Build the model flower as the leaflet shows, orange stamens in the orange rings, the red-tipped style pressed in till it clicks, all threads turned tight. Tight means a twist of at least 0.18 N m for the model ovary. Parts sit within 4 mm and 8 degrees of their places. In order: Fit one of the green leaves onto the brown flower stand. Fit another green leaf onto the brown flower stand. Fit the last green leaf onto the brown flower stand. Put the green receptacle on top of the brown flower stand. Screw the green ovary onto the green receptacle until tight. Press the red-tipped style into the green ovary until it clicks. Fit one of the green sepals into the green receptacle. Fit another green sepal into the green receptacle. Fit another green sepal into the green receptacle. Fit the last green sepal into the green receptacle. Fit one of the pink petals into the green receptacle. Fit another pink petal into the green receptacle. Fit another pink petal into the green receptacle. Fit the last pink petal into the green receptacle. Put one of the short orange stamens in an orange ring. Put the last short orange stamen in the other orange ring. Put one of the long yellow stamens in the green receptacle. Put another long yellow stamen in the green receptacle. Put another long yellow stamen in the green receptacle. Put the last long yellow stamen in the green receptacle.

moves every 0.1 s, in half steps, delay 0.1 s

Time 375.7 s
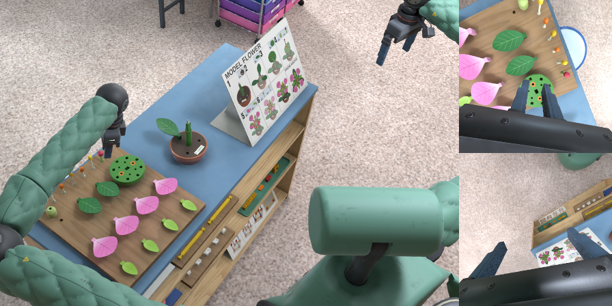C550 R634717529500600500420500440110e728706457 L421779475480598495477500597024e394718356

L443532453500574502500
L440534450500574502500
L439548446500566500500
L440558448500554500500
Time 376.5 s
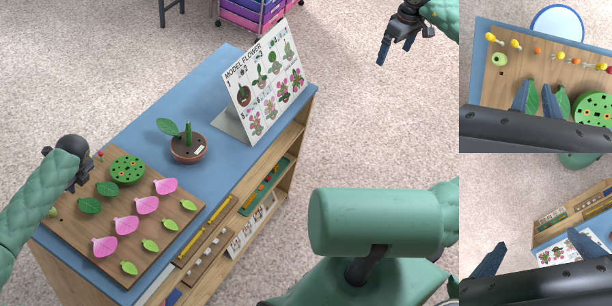C550 R634717529500600500420500440110e728706457 L399800457483598512558500582024e386729326

L500526498
L499516496
L499508496
hold
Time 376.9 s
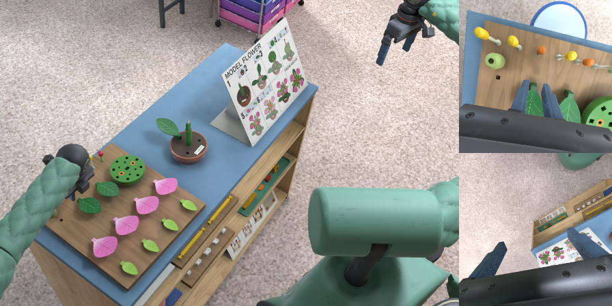C550 R635717530500600500420500440110e728706457 L398807456483598513558500581024e386731326

hold
hold
L502508498
L502520498500502502500
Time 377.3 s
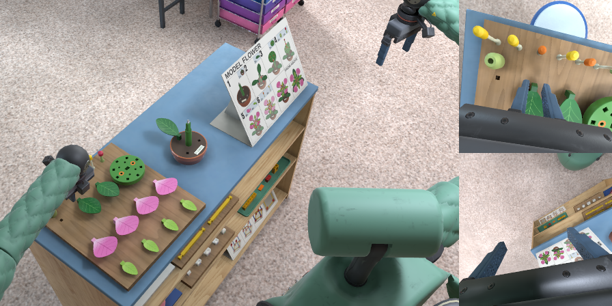C550 R634717530500600500420500440110e728706457 L398808456483598513558500582024e386732326

L500524498
L500518498500500500500
L499514496
L499510496
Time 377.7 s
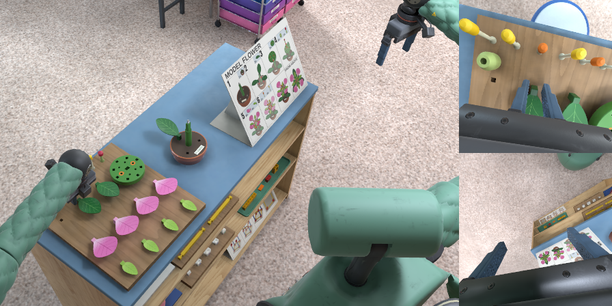C550 R634717530500600500420500440110e728706457 L398813456482598513558500581024e386734327

L500506498
L502502498500500500476
hold
hold
